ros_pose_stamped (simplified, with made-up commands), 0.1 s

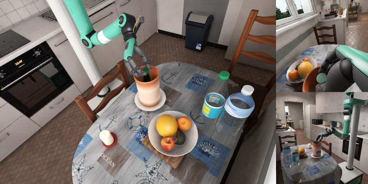R 592 -56 239, 68 5 -73, 6 -100 -1, 28, tips 21 33 153, 30 81 155, 5 81 154. Camera 993 -478 748, -50 43 -75, 76 63 -15
pose: {position: {x: 0.5924, y: -0.0559, z: 0.2392}, orientation: {x: -0.931, y: -0.025, z: -0.364, w: 0.015}}
gripper: {position: 0.0275}
thumb: {thumb_x: 0.0207, thumb_y: 0.0330, thumb_z: 0.1533}
index: {index_x: 0.0300, index_y: 0.0813, index_z: 0.1550}
middle: {middle_x: 0.0053, middle_y: 0.0806, middle_z: 0.1542}

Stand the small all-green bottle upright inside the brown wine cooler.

pose: {position: {x: 0.5857, y: -0.0567, z: 0.2610}, orientation: {x: -0.931, y: -0.024, z: -0.364, w: 0.015}}
gripper: {position: 0.0313}
thumb: {thumb_x: 0.0207, thumb_y: 0.0310, thumb_z: 0.1533}
index: {index_x: 0.0300, index_y: 0.0824, index_z: 0.1549}
middle: {middle_x: 0.0053, middle_y: 0.0836, middle_z: 0.1542}
